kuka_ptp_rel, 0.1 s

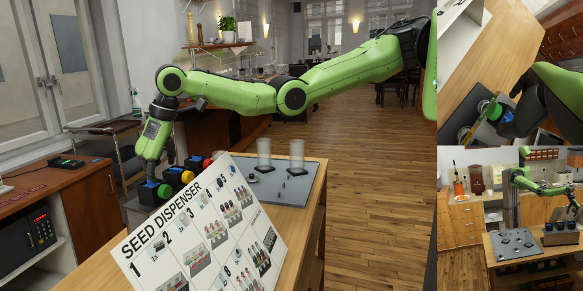R joints 69 6 40 -89 -49, 714 -258 240, -14 -48 -87, 76 51 -40, 32, tips 15 14 124, 15 79 126, 6 43 74, -10 40 66. Torso joints 822. Base. Camera 787 466 519, -28 -91 -30, -95 32 -8

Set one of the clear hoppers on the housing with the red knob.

PTP_REL {A1 -2.30, A2 0.95, A3 5.18, A4 -2.80, A5 3.85}
